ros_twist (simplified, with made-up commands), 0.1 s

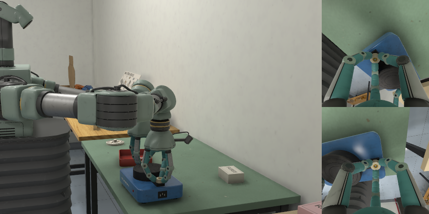R 472 -265 76, 0 0 -100, -62 -79 0, 19, tips 0 -16 146, 16 8 147, -15 10 146. L 461 -81 76, -1 0 -100, 100 -5 -1, 18, tips 0 16 145, 15 -8 146, -15 -10 147. Base. Camera 114 -1424 489, 29 94 -16, 96 -30 0

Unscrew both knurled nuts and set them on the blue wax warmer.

right_twist: {linear: {x: 0.000, y: 0.004, z: 0.001}, angular: {x: 0.00, y: 0.00, z: 1.93}}
right_gripper: {position: 0.003}
right_thumb: {thumb_x: 0.000, thumb_y: 0.000, thumb_z: 0.000}
right_index: {index_x: 0.000, index_y: 0.000, index_z: 0.000}
right_middle: {middle_x: 0.000, middle_y: 0.000, middle_z: 0.000}
left_twist: {linear: {x: 0.000, y: 0.000, z: 0.000}, angular: {x: -0.03, y: -0.02, z: 2.04}}
left_gripper: {position: 0.003}
left_thumb: {thumb_x: 0.000, thumb_y: 0.007, thumb_z: 0.010}
left_index: {index_x: 0.000, index_y: 0.000, index_z: 0.000}
left_middle: {middle_x: 0.000, middle_y: 0.000, middle_z: 0.000}
cmd_vel: {linear: {x: 0.000, y: 0.000}, angular: {z: 0.00}}
